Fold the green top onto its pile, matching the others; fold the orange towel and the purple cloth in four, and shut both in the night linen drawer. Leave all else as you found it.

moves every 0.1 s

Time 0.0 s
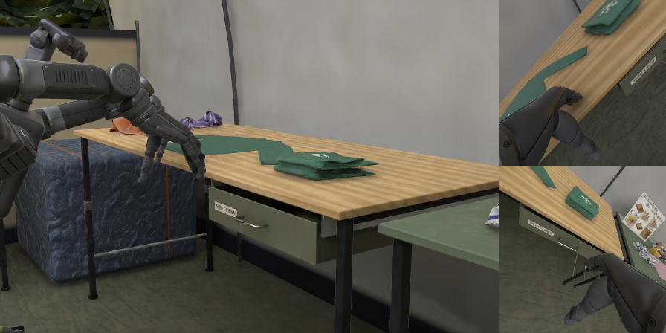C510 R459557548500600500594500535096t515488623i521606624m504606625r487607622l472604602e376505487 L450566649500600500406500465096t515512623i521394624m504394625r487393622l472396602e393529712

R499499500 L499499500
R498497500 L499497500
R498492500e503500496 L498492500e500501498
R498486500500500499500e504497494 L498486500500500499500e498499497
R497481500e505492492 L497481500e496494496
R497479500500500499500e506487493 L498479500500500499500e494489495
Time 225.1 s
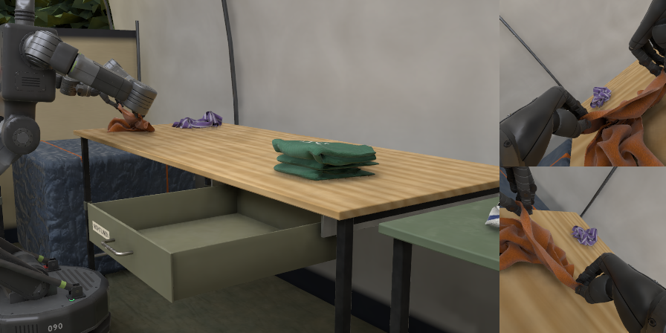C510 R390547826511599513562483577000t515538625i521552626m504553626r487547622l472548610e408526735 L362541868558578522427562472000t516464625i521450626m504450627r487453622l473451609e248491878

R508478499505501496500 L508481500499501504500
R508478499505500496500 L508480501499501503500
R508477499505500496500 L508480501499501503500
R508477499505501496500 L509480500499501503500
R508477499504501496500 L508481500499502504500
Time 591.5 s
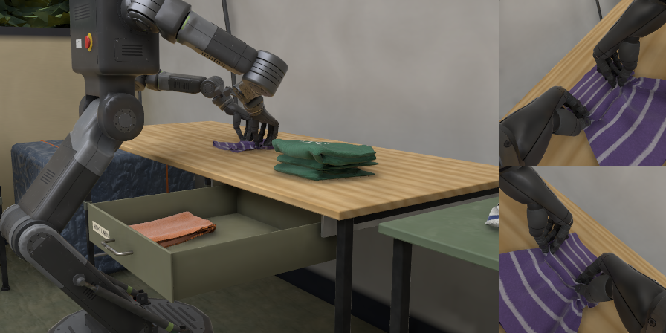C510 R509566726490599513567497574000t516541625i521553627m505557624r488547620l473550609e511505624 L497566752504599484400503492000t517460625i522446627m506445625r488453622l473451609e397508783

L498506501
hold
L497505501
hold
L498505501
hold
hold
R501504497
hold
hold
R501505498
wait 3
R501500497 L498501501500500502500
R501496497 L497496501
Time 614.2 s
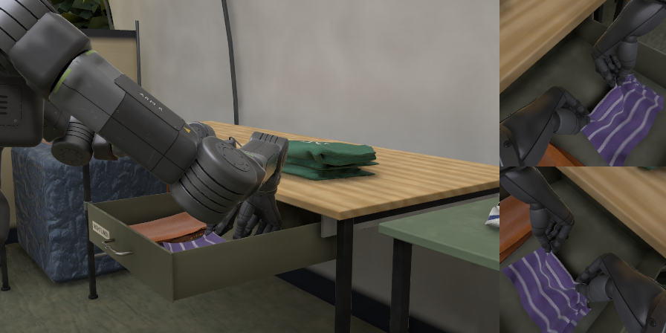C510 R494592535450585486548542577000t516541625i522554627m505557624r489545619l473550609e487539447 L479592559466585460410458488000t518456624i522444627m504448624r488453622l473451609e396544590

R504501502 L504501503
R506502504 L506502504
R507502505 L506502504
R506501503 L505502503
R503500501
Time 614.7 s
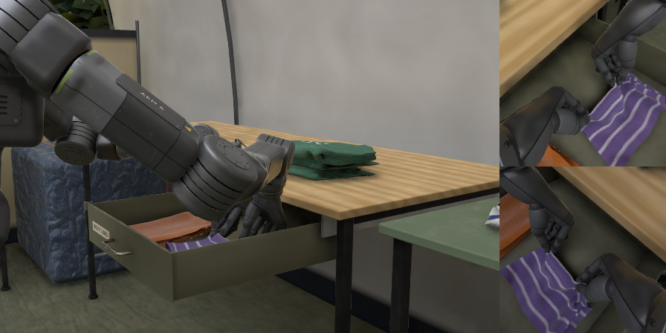C510 R497593537449585485548542577000t516541625i522554627m505557624r489545619l473550609e487539450 L482593561466585460410458488000t518456624i522444627m504448624r488453622l473451609e398543589

R500499500
hold
hold
Ri497471486 Lt504460475
R500499500t504531483i498481491m500495497r499506501l499505501 L500498500t502472484i497521491m500503497r499494501l499495501
R500499500501500499500t501505496i499500498m499504500r499512502l499512501 L500498500501500499500t499498497i499503497m500492500r499489500l498485501
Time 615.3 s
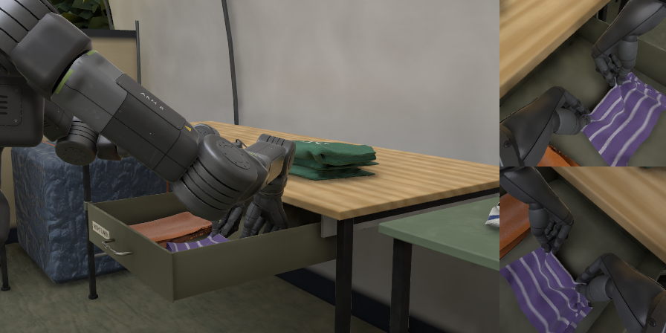C510 R497593537450585486548542577000t515541625i521554627m505557624r488546619l473551609e487539450 L482593561466585460410458488000t518456624i524444627m504448624r488452622l472450610e398543589

R500498501t500485500i500513499m499511501r499522502l499520500 L501498500t497517501i498488499m500486501r499478502l498480500
R500498500t500481501i501518500m500511501r500517501l500515500 Lt497522501i496485499m500484501r500484500l500486500
R501498500t500481501i501514499r500511500l501507499 L500498501t498521502i497486499r501490499l501493499
Rt500492500i500504499r500505500l501503499 L500498501500501499500t499508500i499495499m500496500l502496499
R500498501500500499500t500499500 Lt500501500
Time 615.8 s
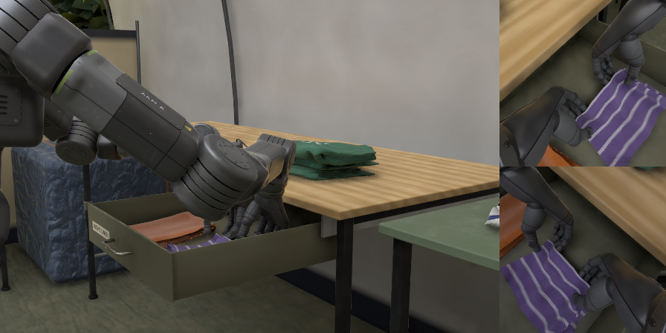C510 R498593538450586486549541577032t515523624i521570625m504570625r487569621l473570609e487539450 L482593562467586461409460489032t515477624i521430625m504430625r488431622l472429609e398543589

Rl500502500 L500498500501500499500i500501500r500499500
R500498501501499499500 L500498500
hold
L500498500
R500499500 L500498500500500499500
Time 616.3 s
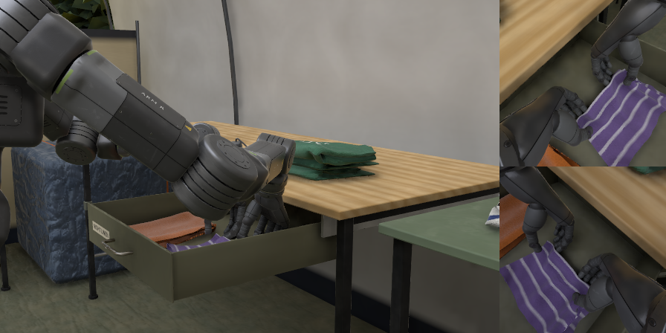C510 R498593538451586487548539578031t515524624i521570625m504570625r487570621l472572609e487538450 L483593562467586462409460488031t515476624i521430625m504430625r488430622l473428609e398543589

R500499500500500499500 L500498500
R500498500 L500499500
hold
L500498500
R500499500
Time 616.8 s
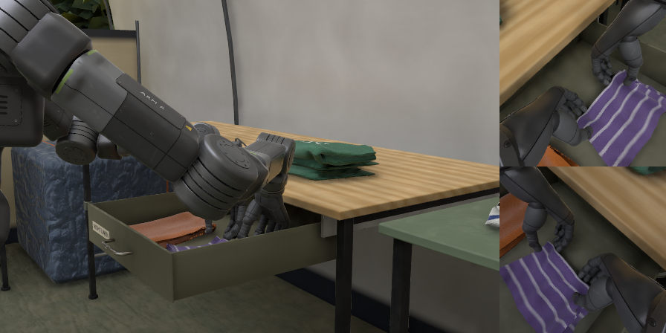C510 R499593538452587487549539578031t515524624i521570625m504570625r487570621l472572609e487538450 L483593562468587462409461488031t515476624i521430625m504430625r488430622l473428609e398543589

hold
hold
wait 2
R498494499502501497500e503497494 L499495499502500497500
R498490499504501495500 L498491499504500494500
R498487498504500494500 L497488499504500493500
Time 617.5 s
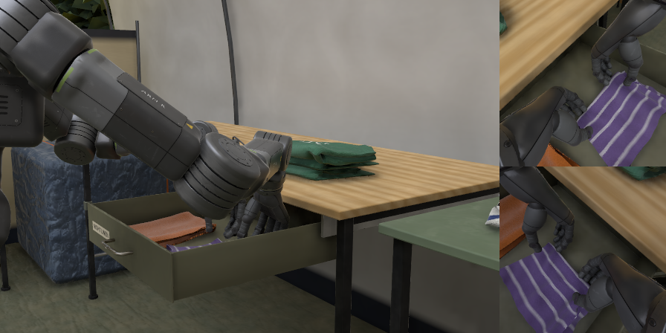C510 R499591538455589489551535579031t515524624i521570625m504570625r487570621l472572609e488538448 L483591562471589464407465487031t515476624i521430625m504430625r488430622l473428609e397543590

R497488498504500494500 L498488499504500494500
R497488499504500493500 L498489498504500494500
R497489499504501494500 L498489498504500494500
R497488498503500495500 L496489498503500495500
R495488497503500496500 L495488497502500496500e493497507
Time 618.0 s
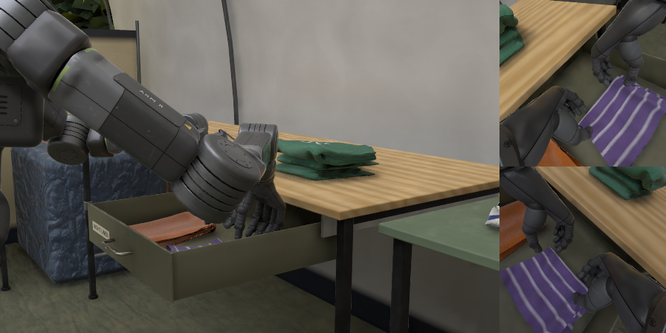C510 R498585538465593496554524581031t515524624i521570625m504570625r487570621l472572609e488537442 L483586562481594470404476485031t515476624i521430625m504430625r488430622l473428609e392544592

R494488497503500496500 L494488497502500496500
R494488496502500496500 L494487497502500496500
R494488496502500497500 L494488496502500496500
R495488496502500497500 L494488496503500496500
R494488497502500496500 L494488496503500497500
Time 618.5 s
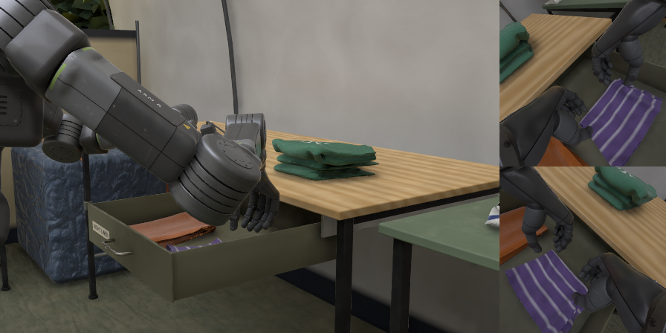C510 R496580536471596500555517581031t515524624i521570625m504570625r487570621l472572609e488537438 L480580560488596474403484484031t515476624i521430625m504430625r488430622l473428609e388543595

R494488497502500496500 L494488496502500497500
R494488497502500496500 L494489497502500496500
R495489497502500497500 L495489497502500496500
R496492498502500498500 L497492498
hold
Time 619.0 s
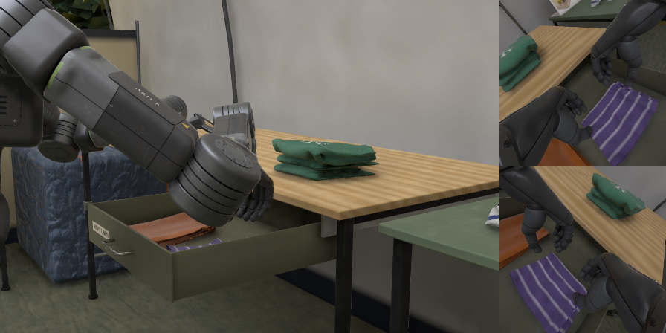C510 R493575535477597503556511582031t515524624i521570625m504570625r487570621l472572609e488536435 L478575559494597478402490484031t515476624i521430625m504430625r488430622l473428609e386543596

hold
hold
R492491492500500497500 L489491496502500498500
R484483485500499495500 L479483493505500497500
R480479481501499493500 L473478492506500496500
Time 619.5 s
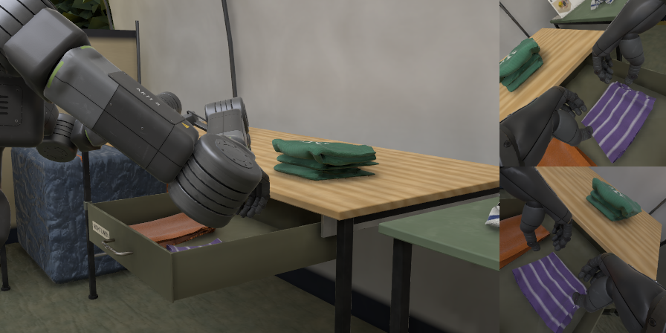C510 R491572532480598504556508582031t515524624i521570625m504570625r487570621l472572609e488536432 L474572558496598481402492483031t515476624i521430625m504430625r488430622l473428609e384543597

R480479482501499493500 L474478492505501496500
R482479482501500493500 L475479492505501496500
R482480482501500494500 L475480492505500497500
R480483481501501494500 L473483493505498497500
R479486480500503495500 L471485494505497497500
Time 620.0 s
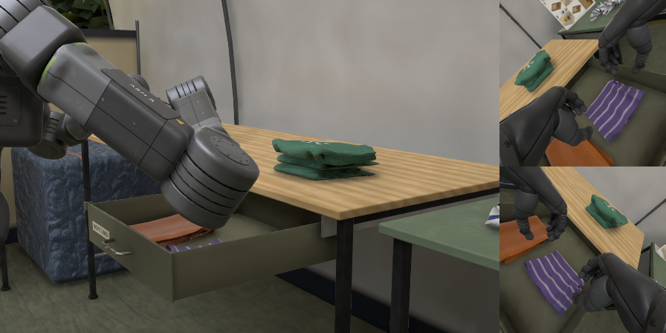C510 R482562523492600506557499582031t515524624i521570625m504570625r487570621l472572609e487534424 L462562554503599490402501482031t515476624i521430625m504430625r488430622l473428609e377542600

R478487480500504495500e499498492 L469487495504497498500
R481488482500503495500 L472488496504497498500
R488492489 L482492498
hold
hold
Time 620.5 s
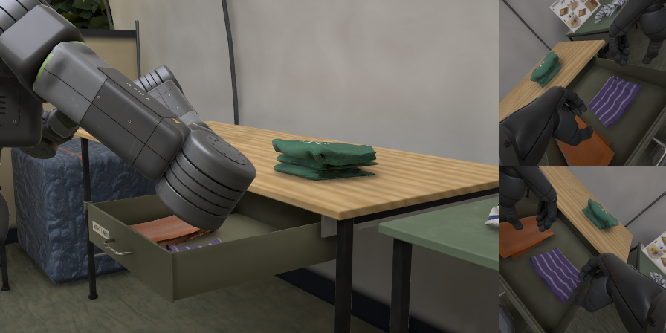C510 R474557515499600507560495580031t515524624i521570625m504570625r487570621l472572609e487534421 L451557553506600496402505479031t515476624i521430625m504430625r488430622l473428609e372541601

L501500500500500500500
R499499500
hold
B499503500
B496510500
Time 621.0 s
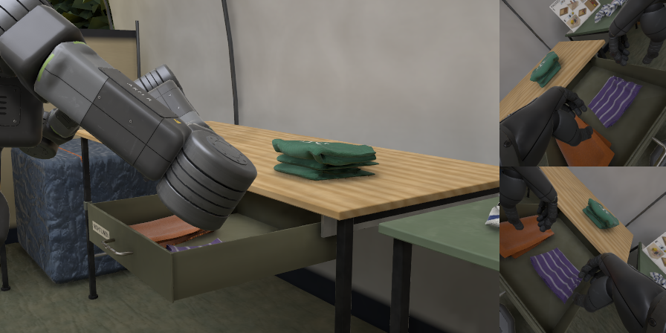C510 R474557515499600507560495580031t515524624i521570625m504570625r487570621l472572609e487534422 L451557553506600496402505478031t515476624i521430625m504430625r488430622l473428609e372542601

L499499500 B491520501
B486531501
B481541501
B477549501
B475555502
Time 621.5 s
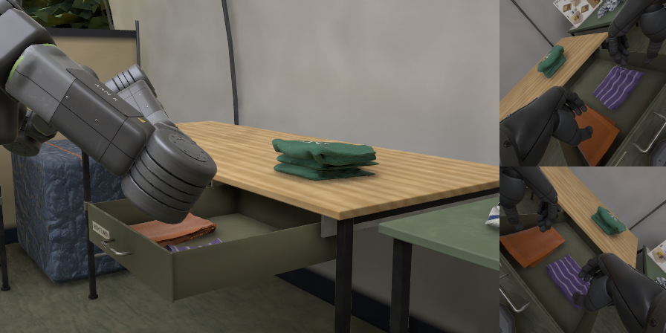C510 R458557526499600507560496580031t515524624i521570625m504570625r487570621l472572609e471534433 L435557563506600496403505478031t515476624i521430625m504430625r488430622l473428609e355541612

B474559502
R501500500500501500500 B473561502
B472561502
R499499500 B473559502
B475555502
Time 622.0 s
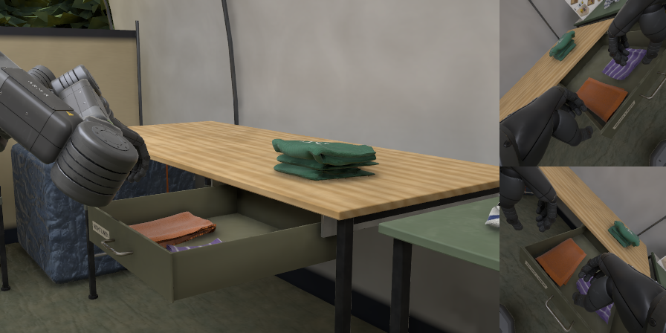C510 R429557547499600507560495580031t515524624i521570625m504570625r487570621l472572609e442534453 L405557583506600496403505477031t515476624i521430625m504430625r488430622l473428609e326542630

B477550501
B481541501
B486532501
B490522501
B495512500
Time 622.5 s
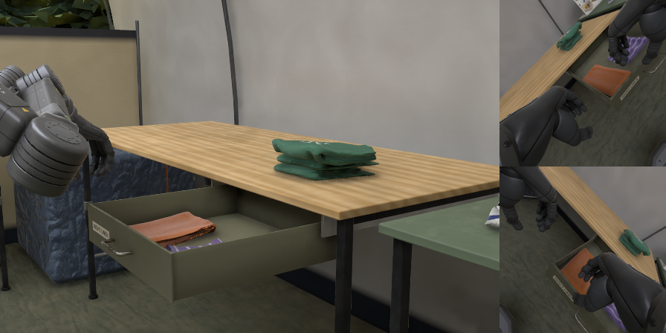C510 R410557559499600507559495580031t515524624i521570625m504570625r487570621l472572609e424534465 L386557595507600496403505477031t515476624i521430625m504430625r488430622l473428609e307542642

hold
hold
hold
hold
hold
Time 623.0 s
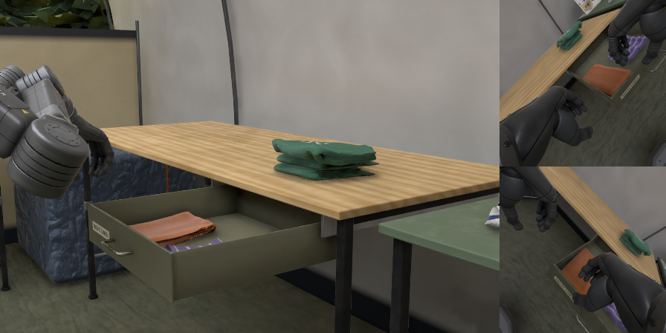C510 R410557559498600507560495580031t515524624i521570625m504570625r487570621l472572609e423534466 L386557596506600496403505477031t515476624i521430625m504430625r488430622l473428609e306542643

hold
hold
hold
R503508490503503496500t500502500i500498500m500498500r500498500l500498500
R505517480505506493500t500504499i500499500m500499500
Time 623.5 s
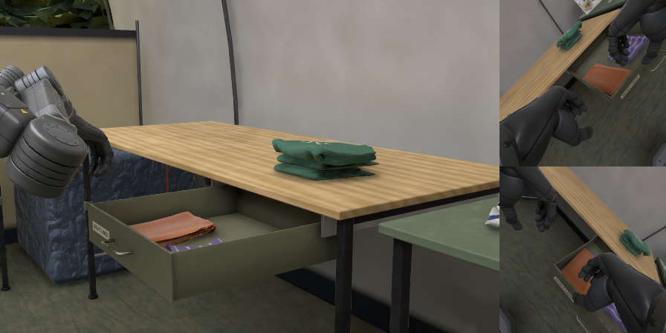C510 R410558559501600508561493579030t515525624i521569625m504569625r487570621l472571609e422534464 L385557596506600496403505477031t515476624i521430625m504430625r488430622l473428609e306542643

R505521473506508491500t501511497i500496499m500497499
R506521474507508491500t500502500i500501500m500499500
R506521475507507491500t500506499i500497500m500498500
R506521476507507491500t500510497i500494499m500497499
R504517479508507490500t499497501i500501500m499500500
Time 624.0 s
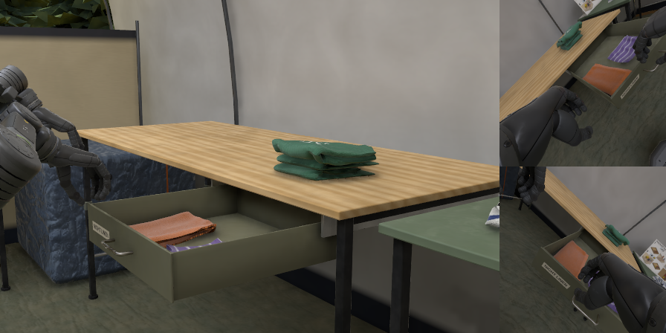C510 R414569546518597519568474569016t516535622i521565624m504566625r487568621l472570609e411533443 L385557596506600496403505477031t515476624i521430625m504430625r488430622l473428609e306542643

R501515482508506489500t499491502i500503501m500501501
R500513484509505488500m500502501
R500513484509505488500
R500513484509505488500
R500513485509505489500e486500490
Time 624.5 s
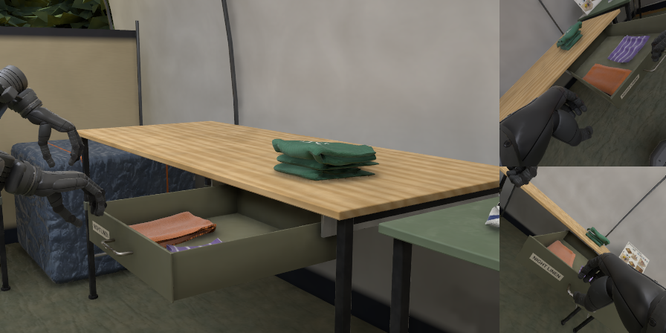C510 R415577537538587531567451556026t515527624i521568625m504567625r487568621l472570609e400532433 L385557596506600496403505477031t515476624i521430625m504430625r488430622l473428609e306542643

R500513485510505489500
R501512486510504488500
R502512489509504488500
R504510493508504488500
R504509495508503488500
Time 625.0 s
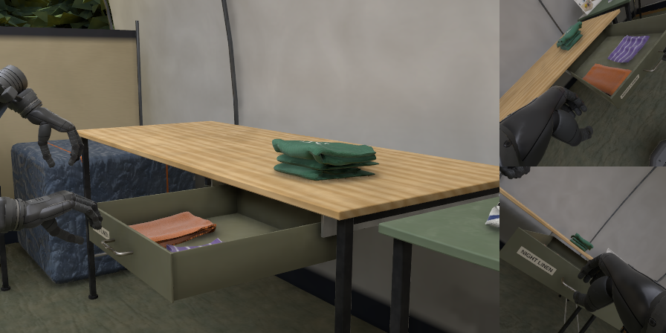C510 R416582531555573540560432543026t515526624i521568625m504568625r487568621l472570609e393535430 L385557596506600496403505477031t515476624i521430625m504430625r488430622l473428609e306541643

R505510495508503487500
R505510495508503488500
R505509496507503489500
R503505497504502493500
R501502499502501497500
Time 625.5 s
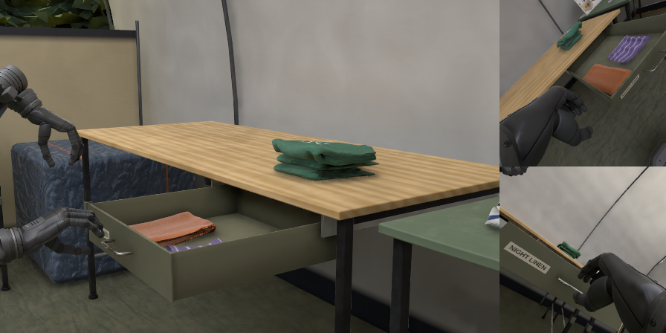C510 R419587529571554546545416529026t515526624i521568625m504568625r487568621l472570609e389541433 L385557596506600496403505477031t515476624i521430625m504430625r488430622l473428609e306541643

hold
hold
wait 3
R501499501
hold
hold
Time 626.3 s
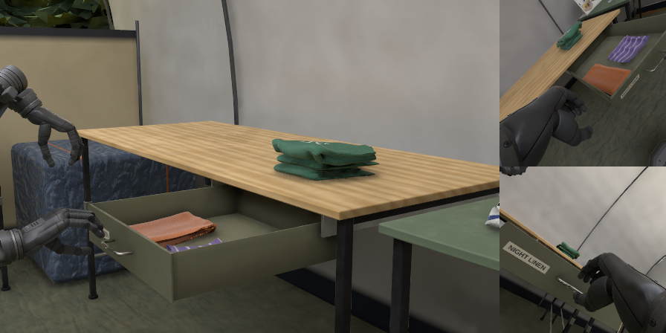C510 R419587529571553546545415528026t515526624i521568625m504568625r487568621l472570609e388542434 L385557596506600496403505477031t515476624i521430625m504430625r488430622l473428609e306541643

hold
R504503503
R508505505
R511506507
R511506507
R510507507
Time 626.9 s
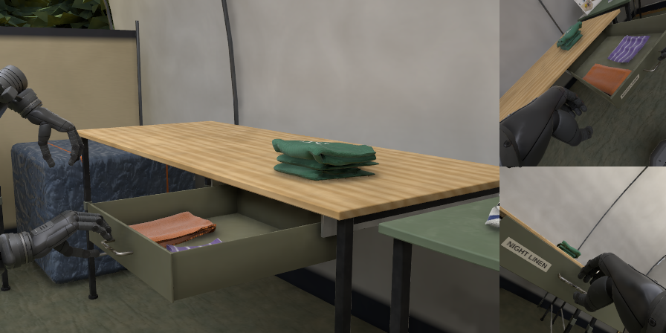C510 R423589531572553546545415528026t515526624i521568625m504568625r487568621l472570609e389543436 L385557596506600496403505477031t515476624i521430625m504430625r488430622l473428609e306541643

R509506506
R509506506
R509506506
R506504504
hold
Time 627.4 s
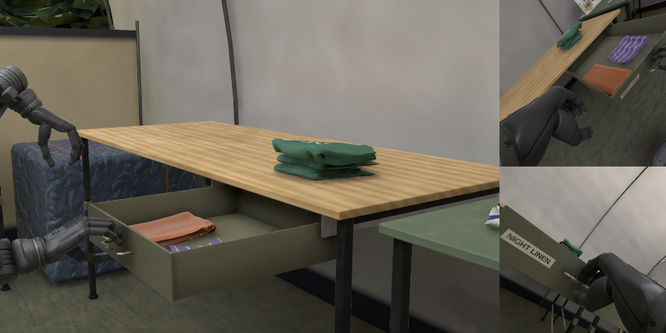C510 R428592534571553546545415528026t515526624i521568625m504568625r487568621l472570609e390546439 L385557596506600496403505477031t515476624i521430625m504430625r488430622l473428609e306541643

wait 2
Rt500505500i500495500m500495500r500496500l500495500
hold
Rt500505500i500494500m500495500r500496500l500495500
R500499501t500504500i500494500m500495500r500496500l500495500
Rt500504500i500494500m500495500r500496500l500495500
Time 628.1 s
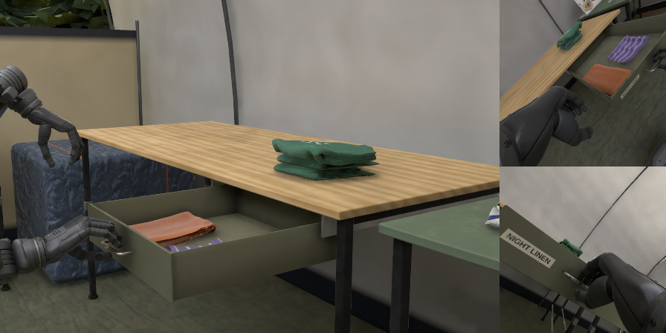C510 R428592534571553546545415528014t515532624i521561626m504561626r487563621l472563609e390546439 L385557596506600496403505477031t515476624i521430625m504430625r488430622l473428609e306541643

Rt500504500i500494500m500495500r500496500l500495500
Rt500504500i500494500m500494500r500496500l500495500
Rt500504500i500494500m500494500r500496500l500495500
Rt500504500i500495499m500494499r500496500l500494500
Rt500504500i500497499r500496500
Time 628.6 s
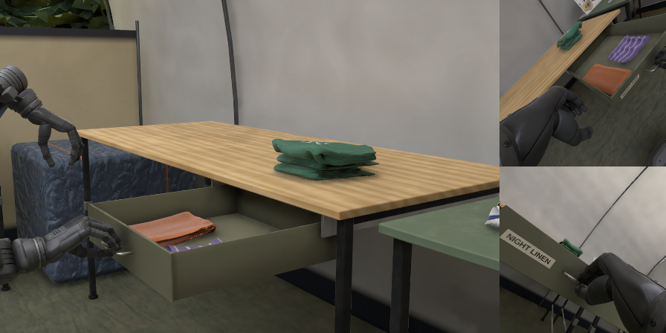C510 R428592534571553546545415528000t515538624i521553626m504552625r487556621l472555609e390546439 L385557596506600496403505477031t515476624i521430625m504430625r488430622l473428609e306541643

Rt500501500i500497499m500499500r500495500l501497500
Rt502516493i499490496m500496498r500491500l501496500
Rt504531484i498481492m501492496r501496498l501498499
Rt506540475i497476487m501489493r502492496l501497499
Rt506539476m501491494r502492496l501497499
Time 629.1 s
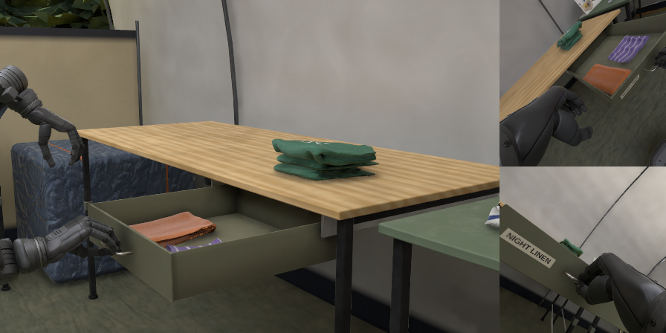C510 R428593534572553546544415529000t515541623i521550625m505549624r488552622l472552609e390546439 L385557596506600496403505477031t515476624i521430625m504430625r488430622l473428609e306541643

Rt506538477i497477488m500492495r501494497
hold
hold
Rl500496499
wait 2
R500499501501500501500
R503499503m498493496l501495498
R505499504
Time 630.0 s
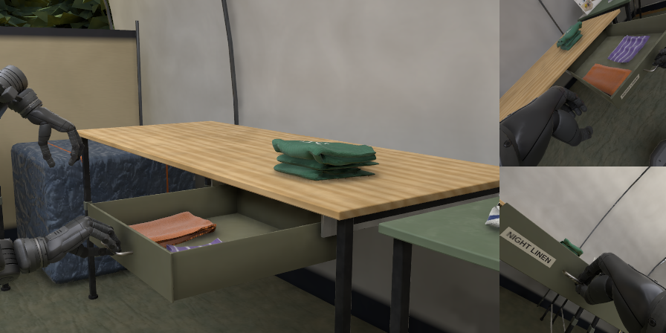C510 R428593534572553545544415529000t516541623i521549625m505548623r488551621l472551610e390546439 L385557596506600496403505477031t515476624i521430625m504430625r488430622l473428609e306541643

R507498505
R508498506i497480489m501497498r500496498l502496499
R509498507
R507498505503500502500
R505498504m501493496
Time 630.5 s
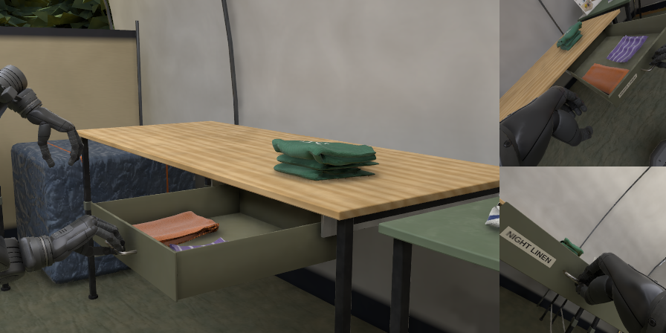C510 R430593536572553544545415529000t515541623i521548624m504547623r487550621l472551610e391547440 L385557596506600496403505477031t515476624i521430625m504430625r488430622l473428609e306541643

hold
hold
R509498507502499501500
R516498511i497482490l502495498
R520497513i497480489e510502510
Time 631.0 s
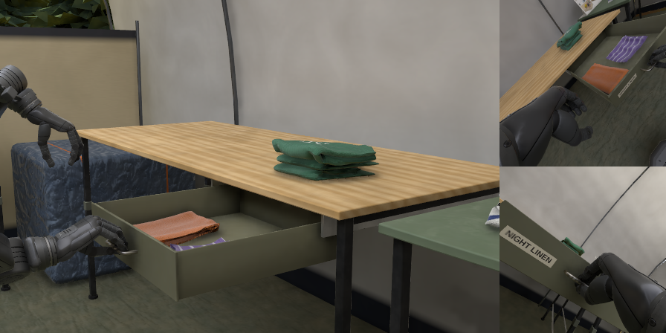C510 R433593537571554545545416529000t515542623i522547624m506546623r488547619l473550609e391547442 L385557596506600496403505477031t515476624i521430625m504430625r488430622l473428609e306542643

R520495513i497479489l500498499e510502510
R520495513e509502509
R520495513
R520495512t507538477
R520495512
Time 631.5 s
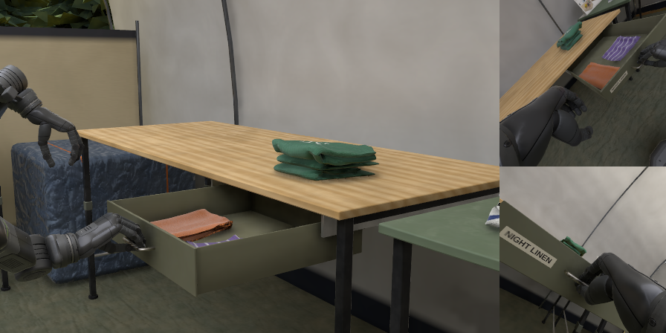C510 R441593543571554546545416529000t515542623i521548625m506546623r488547619l472551609e395548446 L385557596506600496403505477031t515476624i521430625m504430625r488430622l473428609e306542643

R520495512i497478488
R520495512
R520495512
R521495512
R521495513
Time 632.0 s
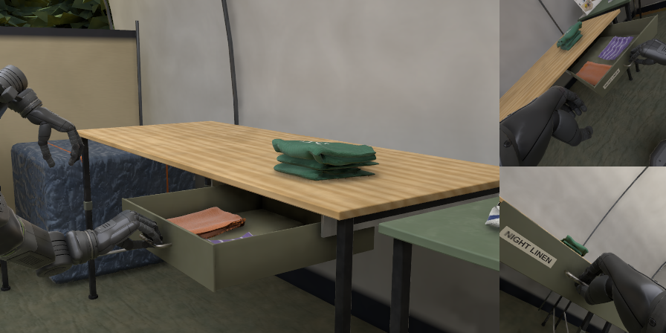C510 R449593548571554546545416529000t515542623i521547625m506546623r488547619l472551609e398550451 L385557596506600496403505477031t515476624i521430625m504430625r488430622l473428609e306542643

R521495512
R520494512
R520494512
R521494512
R521494511
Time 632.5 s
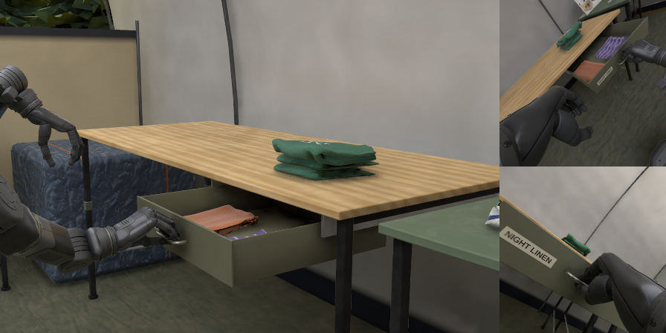C510 R457593554571554546545416529000t515542623i521547625m506546623r488547619l472551609e400551456 L385557596506600496403505477031t515476624i521430625m504430625r488430622l473428609e306542643

R520494511
R520494512
R521494512e511499514
R521494511
R521494511
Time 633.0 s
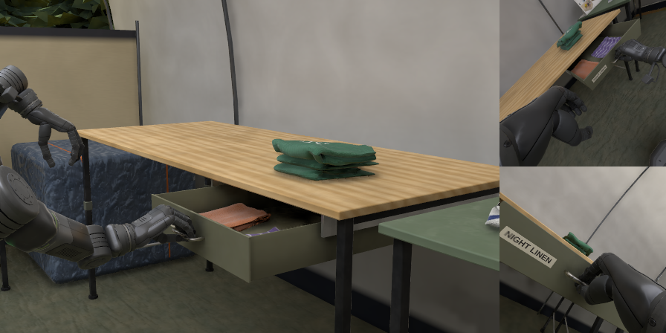C510 R465593559571554546545416529000t515542623i521547625m506546623r488547619l473551609e404551462 L385557596506600496403505477031t515476624i521430625m504430625r488430622l473428609e306542643

R520494511
R521494511
R521494511
R521494511501500499500
R520494511
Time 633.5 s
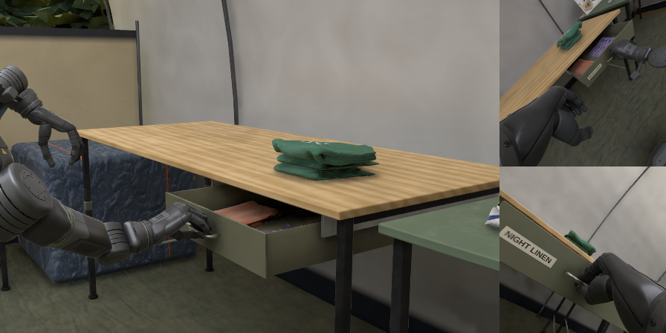C510 R473593565570553547545416529000t515542623i521547625m506546623r488547619l473551609e407552469 L385557596506600496403505477031t515476624i521430625m504430625r488430622l473428609e306542643

R520494511501501500500
R521493511
R521493510
R520493510
R520493510
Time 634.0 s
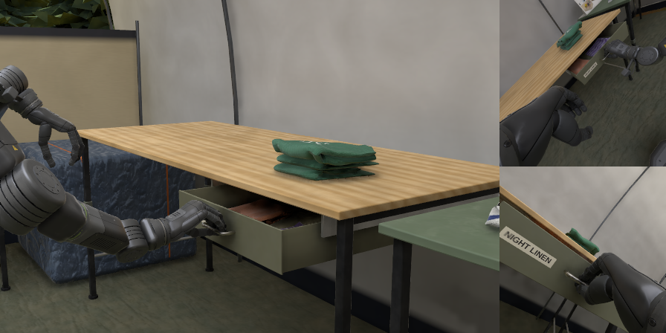C510 R481593570570554547545416528000t515542623i521547625m506546623r488547619l473551609e410551477 L385557596506600496403505477031t515476624i521430625m504430625r488430622l473428609e306542643

R521493511
R521493511
R520493510
R514493506
hold
